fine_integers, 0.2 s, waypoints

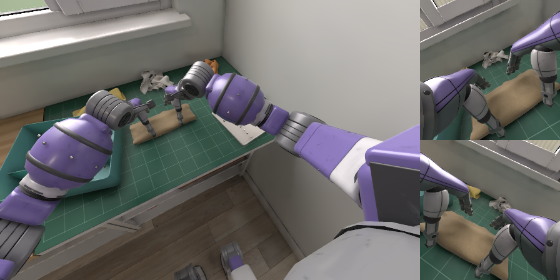R 597 -71 56, 1 21 -98, 98 18 5, 96, tips 15 -11 123, 21 103 125, 4 104 126, -13 105 122. L 585 26 55, 5 -20 -98, -100 -4 -4, 96, tips 15 10 124, 21 -101 126, 4 -104 125, -13 -105 122. Base. Head -23 56. Camera 151 -28 500, 51 -22 -83, -40 -92 0
59672,-7071,5593,-19147,-23158,-2476,9600,1503,-1052,12344,2141,10265,12528,382,10385,12553,-1272,10499,12185,58524,2555,5536,21681,-20982,2670,9600,1507,1044,12356,2113,-10139,12567,387,-10422,12549,-1284,-10522,12183,0,0,0,-4088,9835

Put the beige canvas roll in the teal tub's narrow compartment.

59676,-7065,5154,-19146,-23158,-2471,9562,1472,-1012,12387,2141,10395,12483,388,10406,12551,-1265,10493,12190,58626,2549,5111,21679,-20985,2669,9600,1513,969,12396,2125,-10339,12504,395,-10368,12541,-1291,-10527,12184,-33,-8,0,-4088,9835
